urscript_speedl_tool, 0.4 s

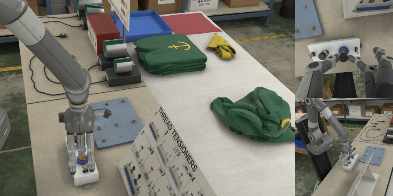R -184 886 915, 0 100 0, 16 0 -99, 21, tips 0 -24 176, 30 95 176, 0 21 177, -30 106 171. Base. Camera 1872, 3 59 81, 100 -5 0

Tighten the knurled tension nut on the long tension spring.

speedl(in_tool([0.000, 0.000, 0.000, 0.00, 0.00, -0.72]), a=5)
rq_move(213)
set_thumb([0.000, -0.018, 0.004])
set_index([0.000, 0.000, 0.000])
set_middle([0.000, 0.018, 0.004])
set_ring([0.000, -0.008, 0.006])
set_base([0.000, 0.000, 0.000])
